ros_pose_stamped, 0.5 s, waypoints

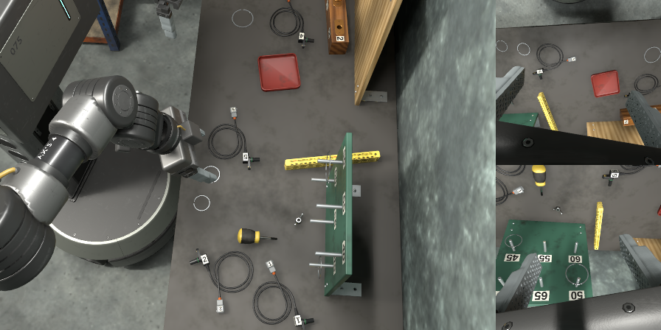R 493 -98 327, 40 22 -89, -58 81 -5, 85. L 356 151 399, 0 0 -100, 0 100 0, 110. Base. Camera 705 -430 1295, -12 33 -94, 94 34 0
right_pose: {position: {x: 0.4928, y: -0.0977, z: 0.3269}, orientation: {x: -0.301, y: 0.924, z: 0.046, w: 0.231}}
right_gripper: {position: 0.0850}
left_pose: {position: {x: 0.3564, y: 0.1515, z: 0.3986}, orientation: {x: 0.000, y: 1.000, z: 0.000, w: 0.000}}
left_gripper: {position: 0.1100}
base: {forward: 0.0000, left: 0.0000, turn_left: 0.000}

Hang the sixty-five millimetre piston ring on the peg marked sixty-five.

right_pose: {position: {x: 0.6553, y: -0.0129, z: 0.2285}, orientation: {x: -0.117, y: 0.869, z: 0.083, w: 0.473}}
left_pose: {position: {x: 0.3563, y: 0.1513, z: 0.3986}, orientation: {x: 0.000, y: 1.000, z: 0.000, w: 0.000}}
base: {forward: -0.0001, left: 0.0000, turn_left: 0.000}
